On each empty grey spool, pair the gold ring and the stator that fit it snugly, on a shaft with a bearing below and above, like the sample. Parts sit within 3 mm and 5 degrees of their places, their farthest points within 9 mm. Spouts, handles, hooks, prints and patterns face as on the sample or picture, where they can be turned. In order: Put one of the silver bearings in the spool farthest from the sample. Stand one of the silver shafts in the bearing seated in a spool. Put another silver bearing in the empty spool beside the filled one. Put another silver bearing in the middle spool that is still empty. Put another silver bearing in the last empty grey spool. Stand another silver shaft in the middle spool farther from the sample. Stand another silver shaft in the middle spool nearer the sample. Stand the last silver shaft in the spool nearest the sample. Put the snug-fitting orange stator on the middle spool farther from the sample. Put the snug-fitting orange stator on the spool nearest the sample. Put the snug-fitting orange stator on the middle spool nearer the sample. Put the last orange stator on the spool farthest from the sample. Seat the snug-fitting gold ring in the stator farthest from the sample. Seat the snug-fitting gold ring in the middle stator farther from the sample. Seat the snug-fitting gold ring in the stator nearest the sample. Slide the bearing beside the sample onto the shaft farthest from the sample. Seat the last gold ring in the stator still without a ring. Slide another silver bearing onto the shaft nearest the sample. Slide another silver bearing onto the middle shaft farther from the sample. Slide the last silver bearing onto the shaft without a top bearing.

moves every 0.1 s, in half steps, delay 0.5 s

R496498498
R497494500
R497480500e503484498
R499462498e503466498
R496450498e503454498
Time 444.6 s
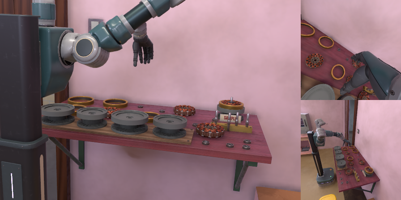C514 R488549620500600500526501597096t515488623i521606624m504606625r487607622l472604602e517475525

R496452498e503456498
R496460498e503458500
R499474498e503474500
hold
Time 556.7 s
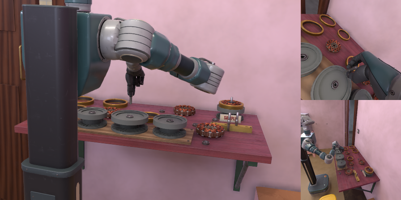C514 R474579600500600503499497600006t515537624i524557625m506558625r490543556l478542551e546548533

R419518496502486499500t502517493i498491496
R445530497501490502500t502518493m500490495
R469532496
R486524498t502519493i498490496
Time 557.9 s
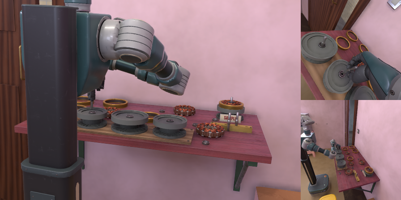C514 R438586599498600504477496597005t515537624i524557625m506558625r490543556l478542551e523554548

Rt502517494
hold
hold
hold
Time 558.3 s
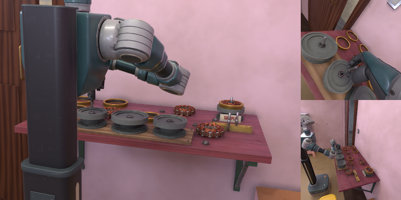C514 R438586599498600504477496597006t515537624i523557625m506558625r490543556l478542551e523554547

R497500500t501516494i499491496
Rm500491495
hold
R499500498
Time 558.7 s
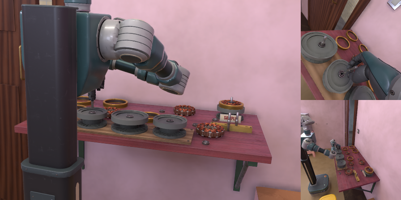C514 R438586599499600504477496597006t515537624i523557625m505558625r490543556l478542551e523553548

Rt502518493i498491497m500490495
Rt502519492
R498504494510500503500i498490496
R499510486524500505500
R503516478536500508500t501518493
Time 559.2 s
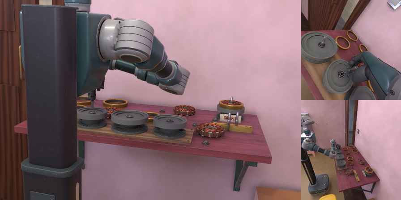C514 R438586599499600504477496597005t515537624i524557625m505558624r490543556l478542551e523554548

R505520476539500508500
R501520482530500507500
R497516490517500502500
R496510495503500500500
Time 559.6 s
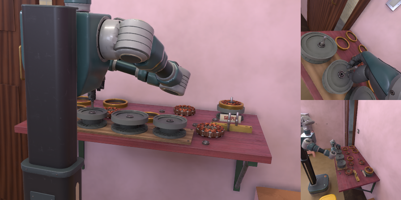C514 R438587598497599511477489597005t515537623i524557625m506558624r490543556l478542551e525556546

R499504496496500498500
R499502498486500498500e498484514
R496500508475500494500
R493500518467500493500
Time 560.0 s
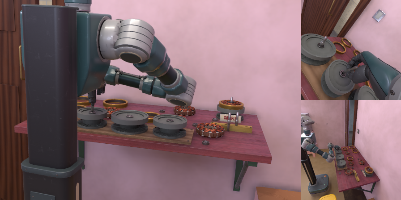C514 R439591595492595531478468592005t514537623i524557625m506558624r490543556l478542551e529563538

R490500523464500492500
R492500519470500493500
Rt503520492
hold
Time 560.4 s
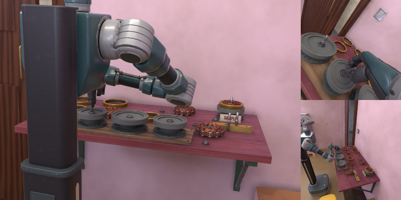C514 R439591595494597523478476595005t514537624i524556624m506558624r490543556l478542551e528560541

hold
hold
R497506500496500501500
R497510502493500500500
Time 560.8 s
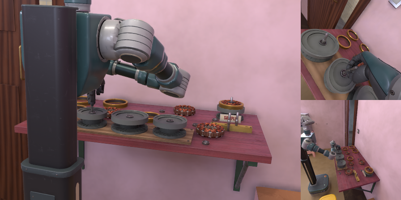C514 R438591599499600503477496597005t514537624i524556624m506558624r490543556l478542551e523556547

R498518501
R497522500t502515494i498493497m500492496
R499520498t501505499i499497499m500497499
R499508498t500499500i500501500m500501500
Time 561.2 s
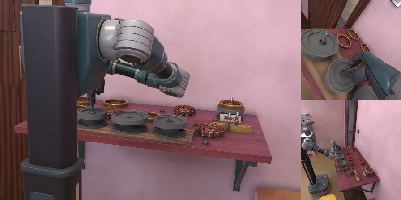C514 R438591598499600503477497597005t514537623i524556624m506558624r490543556l478542551e523556547

R499480498
R499456498t501503500m501501501r500497510l501497509e502474513
R497458500t502512497i498495499m500495499r500497508l501497507
R498482497t503518494i498492498m500493497r500499503l501499503
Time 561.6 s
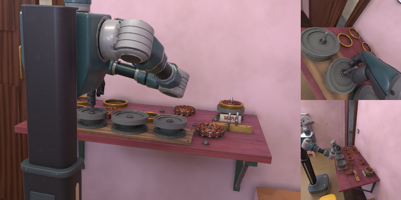C514 R438593599499600501477499597006t514537623i524557624m506558624r490543556l478542551e522556546

Rt502513495i498494498r500500497l501501498
Ri499493498
R497500500t501509497i499494498m500496499r500500497l500500498
R497502500l500500498
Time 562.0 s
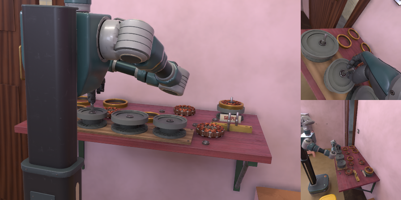C514 R438587599499600501477499597005t515538624i524557625m506559625r490540563l479539557e523553548

R499512498t501508497i499496498m500497499r500501497l500500498
R498522497t501507498i499497499l500501498
R499530498t501506498m500498499r500501498l500501498
R499532498t501507498m500497499
R499536496t501508497r500501499l500501499
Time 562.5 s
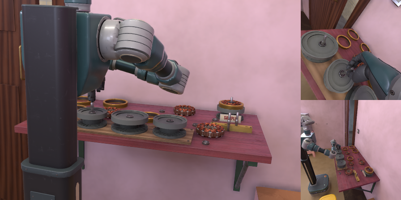C514 R438588599499600501477499597001t515540623i524556625m506557624r490541559l479540554e523553548

R499542496t502510497i499496499m500497500
R499542496r499501499
R499540496r499501499
R499534496
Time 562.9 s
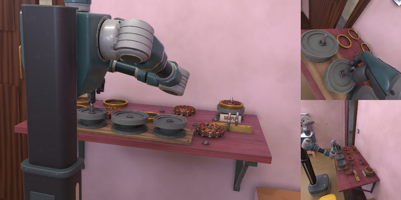C514 R438590599498600502477498597001t515540623i524555625m506556623r490541557l478541552e523555547

Rt501509497i499497499m501499501
Rt501508497i499498499
Rm500500501
Rt500507497i499499499
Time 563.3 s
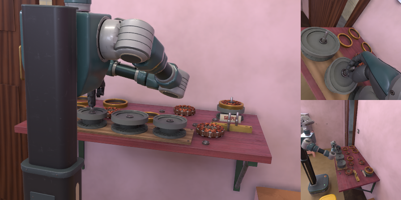C514 R438595599498600502477498597001t515539624i524555625m505555622r490542556l478542551e523557546

R499518496t500503499i500502500m500504503r500499502l500500501
R499512496t500494501i500508501m501509504r500498507l501498505
R500506497t500488501i501512501m501513504r500498506
R499494498t499488501i500511501m501514505l501498506
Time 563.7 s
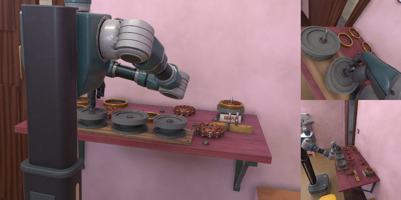C514 R438595599498600502477498597001t516538624i523555624m506554621r490543556l478542551e523557546

R499468498i500506500m501516505r500500502
R505438496t500497500m500505501r500500502e508468514
R536432498500506500500m500500499r500500502l500500502e531462504
R571444501500512500500r500500502
